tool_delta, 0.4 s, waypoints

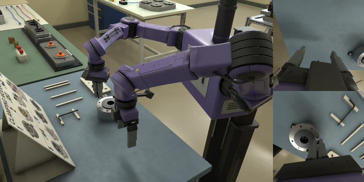R -155 583 905, 0 100 0, -99 0 17, 8. L -23 563 622, 0 100 0, -38 0 93, 88. Base. Camera 680, 1 53 85, 100 -2 0

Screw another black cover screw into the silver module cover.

R505497506500501494492 L500501500500500500500
